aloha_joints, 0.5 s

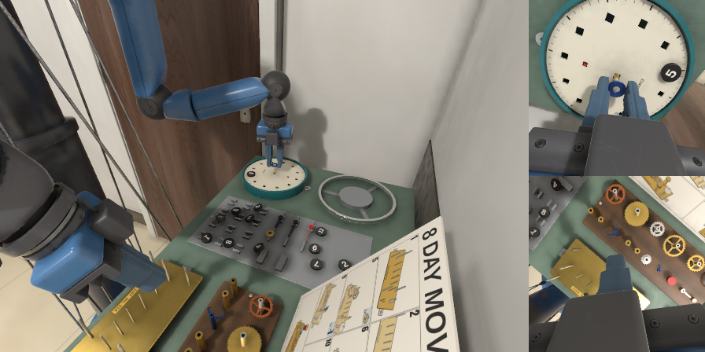R joints 21 -20 140 25 -105 -53, 346 -219 189, 34 31 -89, 67 -74 0, 0. L joints 14 -9 112 0 -104 -100, 369 290 68, -1 0 -100, -100 -8 1, 21. Torso joints 792. Base. Camera 544 -371 477, -25 79 -56, 96 29 -2
[0.251, -0.150, 1.960, -0.001, -1.814, -1.745, 0.22, 0.360, -0.355, 2.443, 0.433, -1.833, -0.928, 0.00, 0.792, 0.000, 0.000, 0.000]

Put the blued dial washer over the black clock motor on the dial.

[0.251, -0.156, 1.886, -0.001, -1.734, -1.745, 0.18, 0.361, -0.355, 2.443, 0.433, -1.833, -0.928, 0.00, 0.792, 0.000, 0.000, 0.000]
